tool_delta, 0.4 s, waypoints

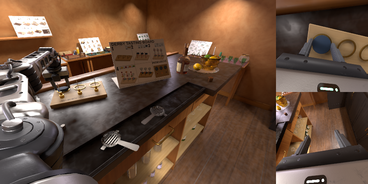R 519 133 65, 55 53 65, 76 0 -64, 76. L -445 334 639, -11 96 26, 92 0 39, 56. Base. Head 48 30. Camera 380, 0 50 87, 100 0 0

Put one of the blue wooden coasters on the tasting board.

R500500500 L499501503500507500497 E499500
